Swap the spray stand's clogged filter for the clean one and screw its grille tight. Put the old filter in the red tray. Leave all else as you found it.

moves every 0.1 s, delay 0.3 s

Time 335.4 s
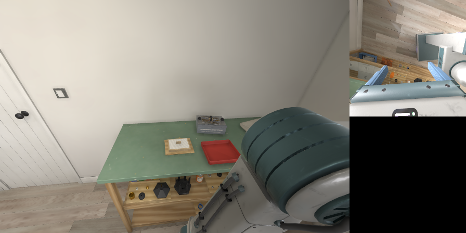C530 R622602277500600500411500454110e535526275

hold
B499500496
B495500486
B490500471
B485501456
R500500498 B481501443
B477501434
B474502427
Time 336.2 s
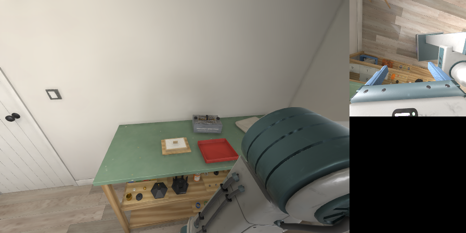C530 R622602277500600500411500454110e534526276

R501500499 B472502421
B472502418
B473502421
B474502424
B476502431
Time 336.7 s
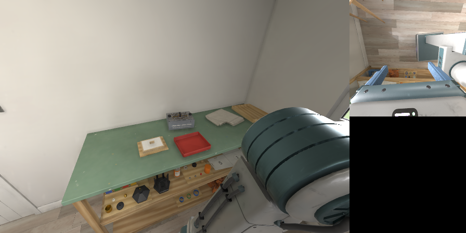C530 R622602277500600500411500454110e534526277

B478501440
B483501452
R499500501 B487501465
B493501479
B499500490
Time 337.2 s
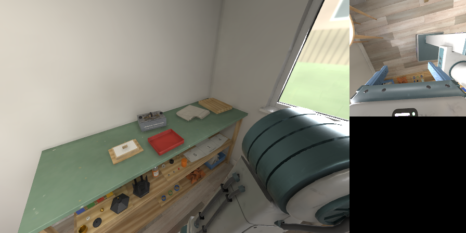C530 R622602277500600500411500454110e535526276

R500500502 B511500488
B526500472
R499499501 B541499453
B553497437
B560496429
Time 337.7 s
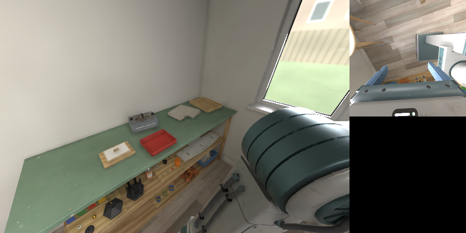C529 R621602277500600500411500454110e535526276

B564496427
B562496430
B557496435
B547497445
B534498462
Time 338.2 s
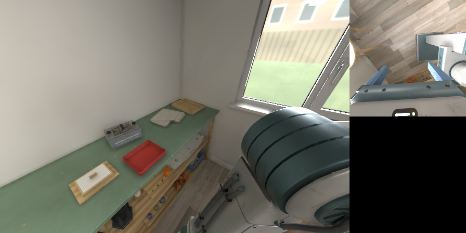C530 R622602277500600500411500454110e535526275

B518499481
B507499499
R501500499 B505499516
R500500501 B509500531
B515500545
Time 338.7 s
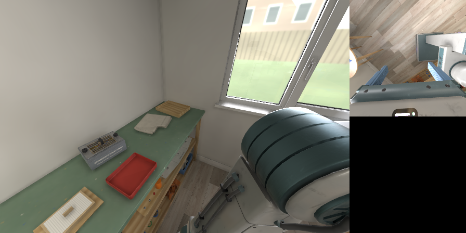C530 R622602277500600500411500454110e535526275

R499500502 B519500557
B523501567
R500500501 B526501576
B528502582
R500500501 B529502584
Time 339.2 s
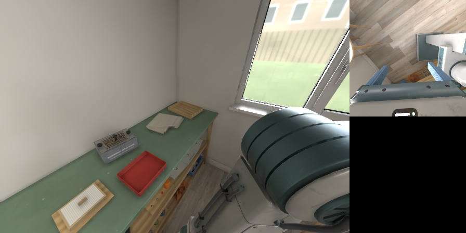C530 R621602277500600500411500454110e536526274

B528502584
B527502579
B525502573
B522501563
B518501551
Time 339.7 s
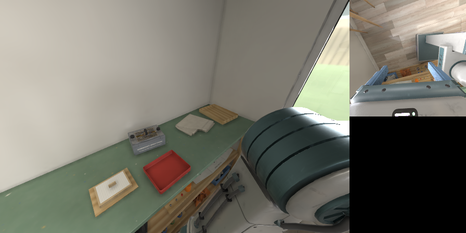C530 R622602277500600500411500454110e536526274

B513501537
R500500498 B507500522
hold
hold
hold
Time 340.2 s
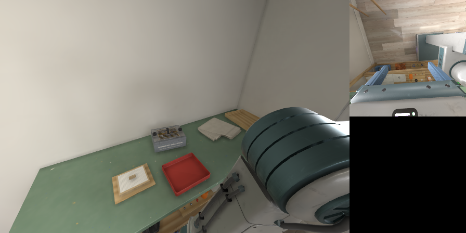C530 R622602277500600500411500454110e535526275

hold
hold
hold
hold
R491501513500507500460
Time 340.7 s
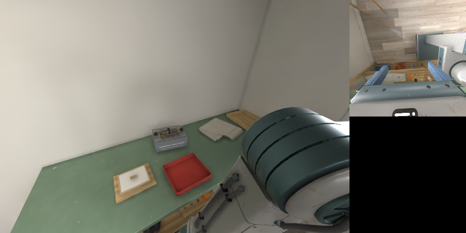C530 R622602277500600500411500454110e535526275

R482502526500514500460
R473503539499521500460
R470503544500524500473
R468504548500526500500
R467504548500526500500
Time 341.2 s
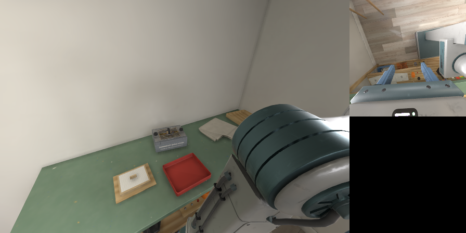C530 R614603288500600500403500474047e530526277

R467504548500526501500
R468504548500527501500
R468504548500527500500
R468504548500526500500
R467504548501526500500
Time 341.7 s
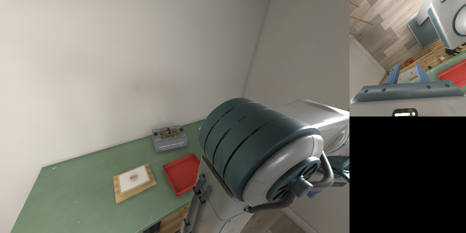C530 R598605313500600499402500520044e520525280

R468503548501527500500
R468503548501527500500
R468504548500526500500
R468504548500526500500
R468504548500527500500
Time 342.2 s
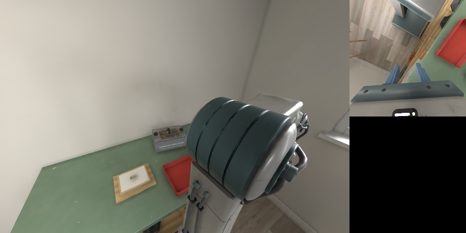C530 R584607335500600500418500558044e518525281

R468504548501527500500
R468504548501526500500
R467504548501526500500e524505516
R467504548501527500500
R469504548501527500500
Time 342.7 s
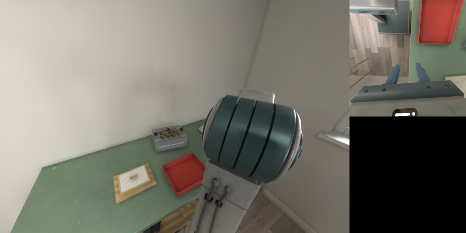C530 R568609359500600499452501588044e525526287

R468504548501527500500
R467504548501527500500
R468504548501527500500
R468504548500526501500
R468504548500526500500e508518543
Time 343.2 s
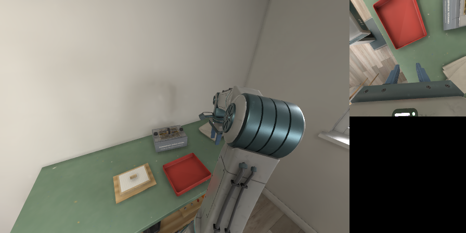C530 R552611384501600500497500600044e537530300

R468504548501526500500
R468504548501527500500
R468504548501527500500
R468504548501527500500
R468504548501526500500e484531546
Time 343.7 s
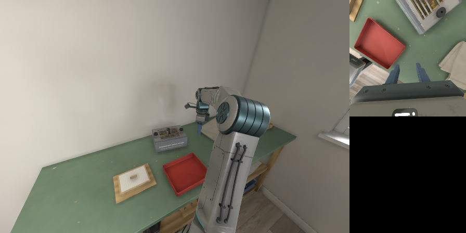C530 R536613408500600499541501591044e540540322

R468504548500526500500e481536547
R468505549500526500500e475541548
R469508547501527500500e470545546
R473521539501526499500e473545539
R480534530500524499500
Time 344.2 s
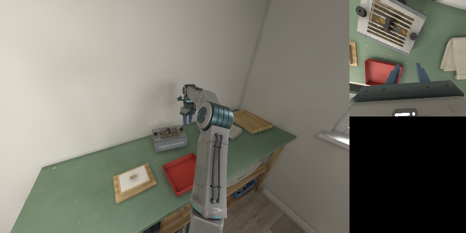C530 R520615433500600499578501563044e530556346

R489538517500517500500
R497533507501511500500
R501519500
hold
hold
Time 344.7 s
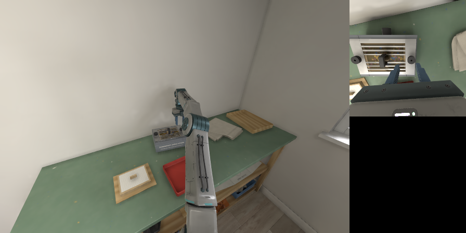C530 R512629446500600499595500532044e522572359

hold
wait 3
R504506501500500500497
R508513502500500500497
R509520502
R505521501
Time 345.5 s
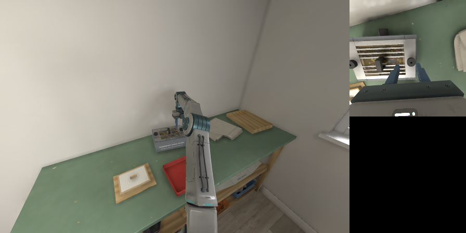C530 R512631446500600500595500531041e523572359

R501518500
R500513500
hold
hold
R500500500
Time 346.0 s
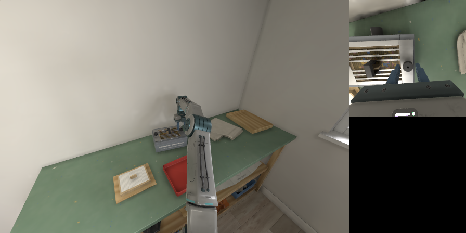C530 R514641446500600500595500531041e524574359

R500500500500500500476
hold
hold
hold
hold
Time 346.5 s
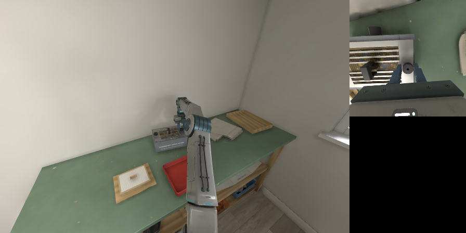C530 R515641446500600500595500531028e524574359

hold
R500500499500475500500
R500499499500450501500
R500499499500437501500e511504501
R500499500500436501500
R500499500500436501500
R500499500500436501500
